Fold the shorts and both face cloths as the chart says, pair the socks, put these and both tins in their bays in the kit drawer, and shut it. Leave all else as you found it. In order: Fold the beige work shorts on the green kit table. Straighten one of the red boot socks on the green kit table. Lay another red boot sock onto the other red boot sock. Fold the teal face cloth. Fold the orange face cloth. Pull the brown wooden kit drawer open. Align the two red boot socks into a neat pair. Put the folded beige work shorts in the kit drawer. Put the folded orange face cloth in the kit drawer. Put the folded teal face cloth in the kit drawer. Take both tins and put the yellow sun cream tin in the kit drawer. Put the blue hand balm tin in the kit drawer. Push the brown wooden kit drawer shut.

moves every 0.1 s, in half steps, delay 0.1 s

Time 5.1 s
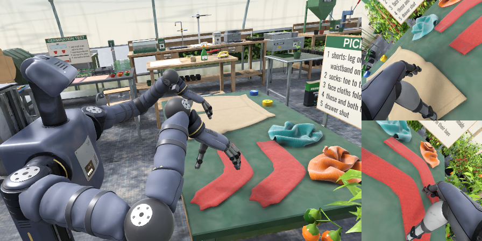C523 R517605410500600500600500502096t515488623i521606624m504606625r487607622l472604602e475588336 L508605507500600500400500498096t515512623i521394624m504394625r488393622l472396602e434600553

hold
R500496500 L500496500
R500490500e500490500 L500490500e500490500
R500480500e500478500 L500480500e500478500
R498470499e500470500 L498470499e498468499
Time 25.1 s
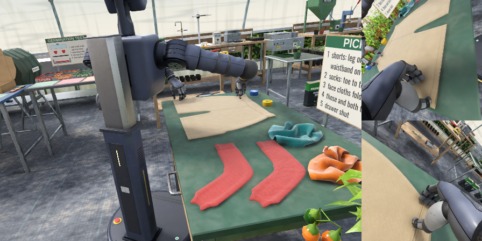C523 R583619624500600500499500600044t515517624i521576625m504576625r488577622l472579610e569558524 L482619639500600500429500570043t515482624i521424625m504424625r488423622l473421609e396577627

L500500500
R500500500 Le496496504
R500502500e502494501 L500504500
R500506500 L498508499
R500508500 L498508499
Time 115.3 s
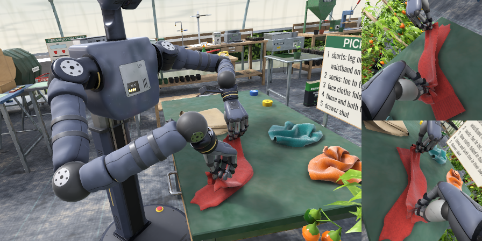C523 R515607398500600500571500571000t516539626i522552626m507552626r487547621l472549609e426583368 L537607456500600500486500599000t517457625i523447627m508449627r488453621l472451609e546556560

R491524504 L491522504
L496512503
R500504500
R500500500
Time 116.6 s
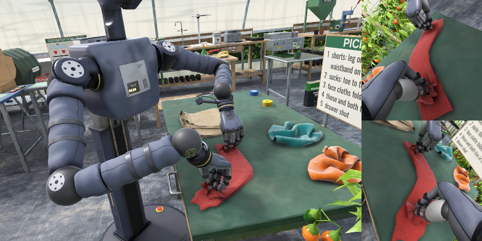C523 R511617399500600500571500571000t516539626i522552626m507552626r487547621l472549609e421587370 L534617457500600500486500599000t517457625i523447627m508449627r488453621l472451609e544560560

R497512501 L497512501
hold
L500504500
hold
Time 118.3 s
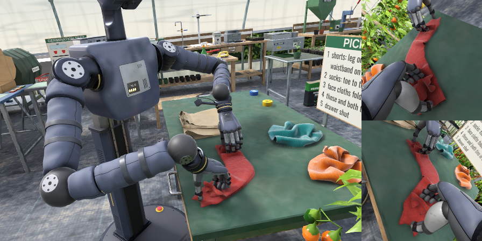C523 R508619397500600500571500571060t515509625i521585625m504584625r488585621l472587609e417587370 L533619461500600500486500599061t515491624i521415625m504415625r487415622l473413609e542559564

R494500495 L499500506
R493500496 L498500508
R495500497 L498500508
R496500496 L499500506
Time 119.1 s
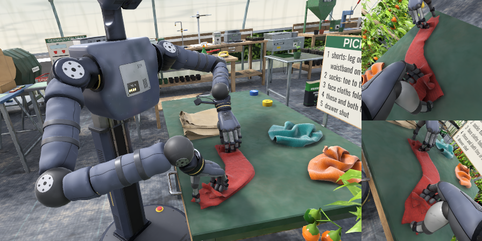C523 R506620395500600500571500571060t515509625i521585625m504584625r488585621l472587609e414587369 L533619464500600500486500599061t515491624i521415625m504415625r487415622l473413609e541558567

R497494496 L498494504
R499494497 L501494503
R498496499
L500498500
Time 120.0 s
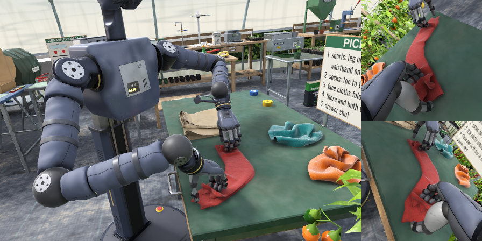C523 R506618394500600500571500571060t515509625i521585625m504584625r488585621l472587609e414586368 L532618465500600500486500599061t515491624i521415625m504415625r487415622l473413609e541557568

R500508500502500496500 L500474504
R499508502 L498474504
R499508502504500497500 L498474504
R500506500 L500476504
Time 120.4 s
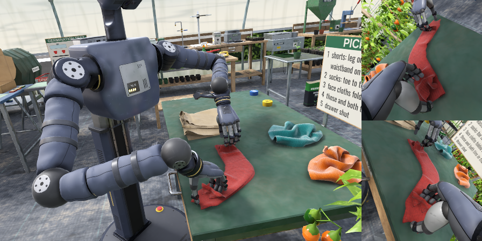C523 R506620394502600502571497571060t515509625i521585625m504584625r488585621l472587609e413587369 L532613466500600500486500599061t515491624i521415625m504415625r487415622l473413609e541554569

R500504500 L501484503
L500494500
hold
hold
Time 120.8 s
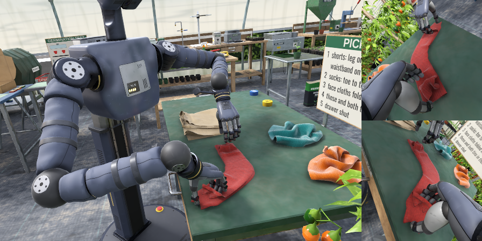C523 R506621394503600503571496571060t515509625i521585625m504584625r488585621l472587609e412587369 L532609466500600500486500599061t515491624i521415625m504415625r487415622l473413609e541552570

R500500500501500498500t500504500i500495500m500495500r500495500l500495500 L510490503
R499502502 L520480505498502499500
R501502503503500499500t500504500i500495500m500495500r500495500l500496500 L523478507498504499500
R502502501504500497500t500504500i500495500m500495500r500495500l500496500 L523478507498504499500
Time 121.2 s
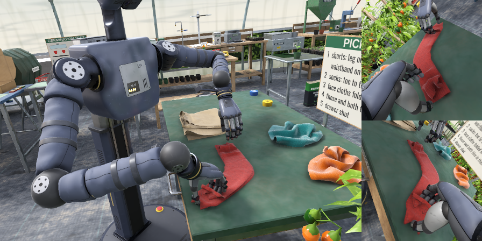C523 R506621395504600504571495571054t515511625i521580625m504580625r488580621l472582609e412588369 L535607467500600499487501599061t515491624i521415625m504415625r487415622l473413609e541551571

R504502502t500504500i500495500m500495500r500495500l500496500 L524478505498504499500
Ri500495500m500495500r500495500l500496500 L526480506498504499500
R504502504t500505500i500495500m500495500r500495500l500496500 L525480508497504501500
R506502505499500502500i500496500m500495500r500495500l500496500 L525480508
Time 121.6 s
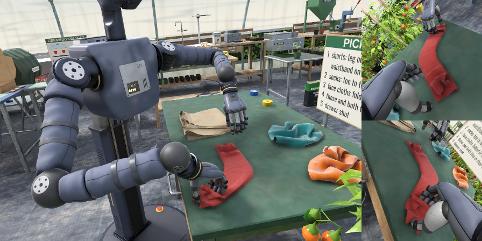C523 R506621395505600505571493570046t515514625i521575625m504575625r488575622l472578609e412588370 L540602469501600498490502600061t515491624i521415625m504415625r487415622l473413609e540547573

R506502505t500505500i500496500m500495500r500495500l500496500 L526480506500504500500
R506502505497500501500t500505499i500496500m500496500r500495500l500495500 L524482505498504499500
R506502505t500506499i500496500m500496500r500495500l500495500 L526482506498504499500
R505500507499500502500t500505500i500496500m500496500r500495500l500495500 L526482506497506501500
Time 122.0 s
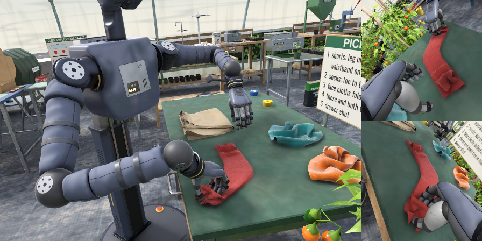C523 R508621396504600503571495571034t515519624i521569625m504568625r488568622l472572609e414588370 L546598470500600496493504600061t515491624i521415625m504415625r487415622l473413609e539544575

R505500507499500502500t500504500i500496500m500496500r500495500l500495500 L526482506497506501500
R506502505498500504500t500504500i500496500m500496500r500495500l500495500 L527484504497506501500
R506500505t500505500i500497500m500496500r500495500l501494500 L529484505498506499500
R506500505497500501500i500497501m500497501r500495500l501494500 L528484507498506499500
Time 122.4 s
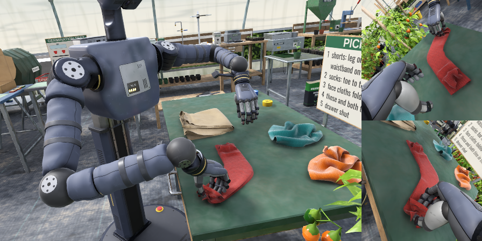C523 R509621398502600503571497571023t515524624i521563625m504562624r488562622l472566609e416588370 L552594471500600494498506600061t515491624i521415625m504415625r487415622l473413609e538543576

R506500505497500501500t500504500i500497501m500497501r500495500l500494500 L526484506497506501500
R506500505496500503500t500505500i500496500m500496500r500495500l500494500 L529484505496506500500
R506502505t499505500i500495500m500496500r500495500l500494500 L529486505496506500500
R506502505499500502500t499505500i500495500m500496500r500495500l500494500 L527488504498506499500
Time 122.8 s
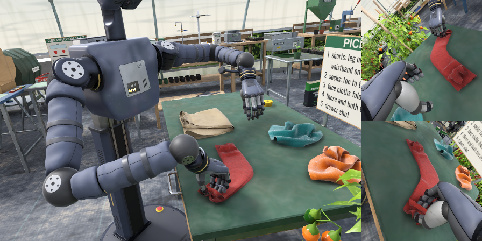C523 R510620399501600500571499571013t516530624i521558625m504557625r488556622l472558610e418588371 L558590473500600492503508600061t515491624i521415625m504415625r487415622l473413609e538542576

Rt500505500i500496500m500496501r500495500l500494500 L516492504500504500500
Rt500506500i500495500m500496501r500495500l500494500 L506496501500502500500
Rt500507500i500495500m500495500r500495500
R498502499t500508499i500494499m500494499
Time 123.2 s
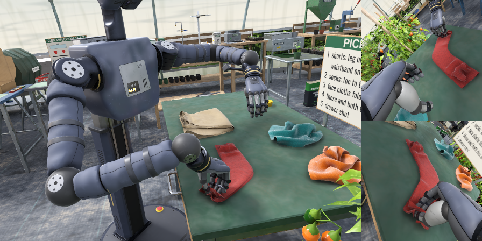C523 R511620399500600500571500571006t515532625i521553626m504553626r488550622l472550610e419588371 L561589473500600491505509599061t515491624i521415625m504415625r487415622l473413609e538542576

Rt500504499i500494498m500494499
Rt501516495i500492497m500496498
Rt503530488i499486494m501493496
Rt505543479i498479490m501490494
Rt505544477i497478489m501489493
hold
Rm501488493
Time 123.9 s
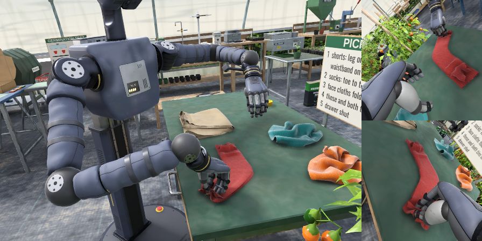C523 R511620399500600500571500571001t515535625i521551626m504551626r488547622l472549610e419588371 L561589473500600491505509599061t515491624i521415625m504415625r487415622l473413609e538542576

hold
R500500500496500503500
R502496501493500505500
R504490504490500511500m497488494
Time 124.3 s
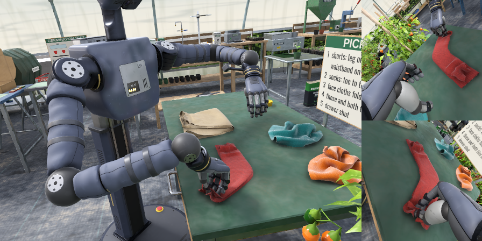C523 R511620399499600499571501571001t516535625i521551626m508552626r488547622l472549610e420588371 L561589473500600491505509599061t515491624i521415625m504415625r487415622l473413609e538542576

R506486505486500515500
R510486507482500518500
R509490509480500521500
R510492512480500521500
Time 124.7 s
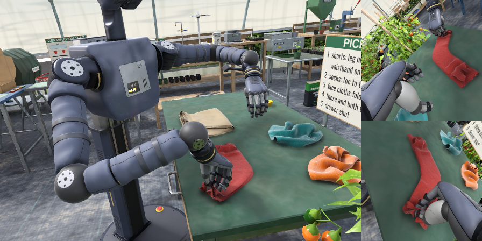C523 R512618400489599489570516570001t515535625i521551626m507552626r488547622l472549610e427585370 L561589473500600491505509599061t515491624i521415625m504415625r487415622l473413609e538542576

R512494513479500521500
R512496513479500521500
R513498511479500521500
R511500510479500521500
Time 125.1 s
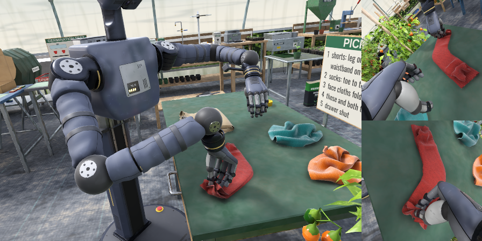C523 R513617402473593474566538565001t515535625i521551626m507552626r488547622l472549610e440581372 L561589473500600491505509599061t515491624i521415625m504415625r487415622l473413609e538542576

R510502512479500521500
R508506511481498520500
R509508509482500518500
R508508506484500514500
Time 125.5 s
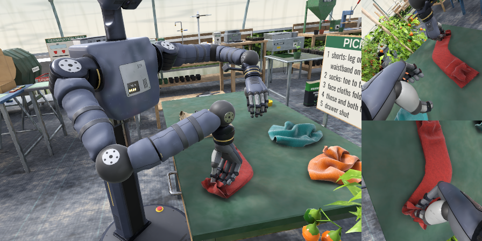C523 R515617404459582460558557558001t515535625i521551626m507552626r488547622l472549610e452577377 L561589473500600491505509599061t515491624i521415625m504415625r487415622l473413609e538542576

R504508504490500511500e526484511
R501504503495500506500e514486503
L498500499
R500500500
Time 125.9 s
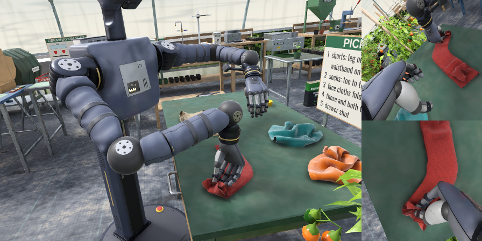C523 R516618404452574453553567553001t515535625i521551626m507552626r488547622l472549610e457575380 L561589473500600491505509599061t515491624i521415625m504415625r487415622l473413609e538542576

hold
hold
R496494498t504534483i499483492m498492495r499504500l499504500
R492486494t501511495i500504500m498506499r499516501l498514501e496486485
R497482496t500488499i501519500m499520500r499526500l499526501e501480485
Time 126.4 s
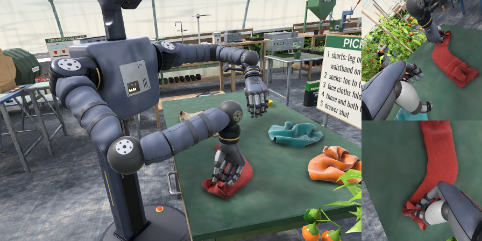C523 R516618404453574453552567553001t515535625i520551626m507552626r487548622l472550610e457574380 L561589473500600491505509599061t515491624i521415625m504415625r487415622l473413609e538542576

R506486505t500480500i501523500m499518500r500520500l500521500e511480496
R513490513t500476501i501519499m499516500r501510499e516482504
R516490517t500488500m499509500r501507499l502507498e518482504
R514488516504500497500t500497500e513482500
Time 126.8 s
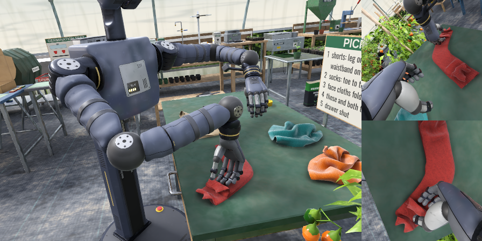C523 R517614405453574453553567553037t515520624i521573626m505572625r487572622l471574610e459570378 L561589473500600491505509599061t515491624i521415625m504415625r487415622l473413609e538542576

R511486510505500494500t500501500r500504500e505482494
R508486506505500494500e500484491
R505486507505500494500e500486491
R505486507505500494500e498486490
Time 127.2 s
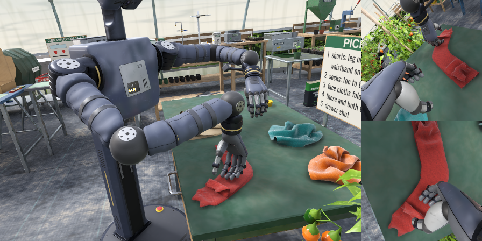C523 R519612408455577455555564555045t515517624i521577625m504577625r487577621l472579609e461566377 L561589473500600491505509599061t515491624i521415625m504415625r487415622l473413609e538542576

R508484506508500493500e498486490
R506484505508500493500e497488492
R504484504507500495500
R504482504505500494500
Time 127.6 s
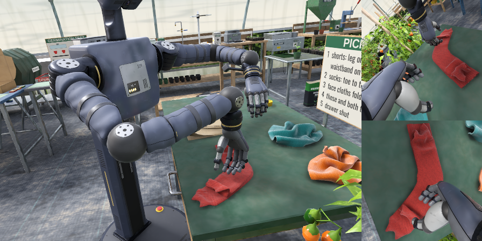C523 R521609410459582459558558558044t515517624i521577625m504577625r487577622l472579609e460563375 L561589473500600491505509599061t515491624i521415625m504415625r487415622l473413609e538542576

R503482504505500494500
R501480503505500494500
R500480500507500495500
R500486500504500496500
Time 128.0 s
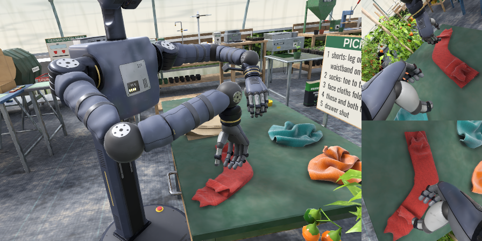C523 R522605411463585463560553560044t515517624i521577625m504577625r487577622l472579609e459563374 L561589473500600491505509599061t515491624i521415625m504415625r487415622l473413609e538542576

R500494500
hold
hold
R497502496504500497500t500502500i500499500m500498500r500498500l500497500
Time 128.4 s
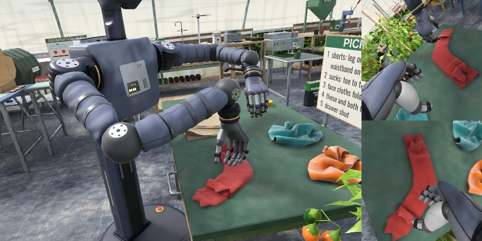C523 R522603411465587464561550561044t515517624i521577625m504577625r487577622l472579609e459562373 L561589473500600491505509599061t515491624i521415625m504415625r487415622l473413609e538542576

R491506491505500494500t500510500i500490500m500490500r500490500l500488500
R485512486508500493500t500512500i500488500m500488500r500488500l500487500
R483514485512500490500t500511500i500488500m500488500r500488500l500492500
R481516484513500488500t500503500i500495500m500494500r500495500l500495500
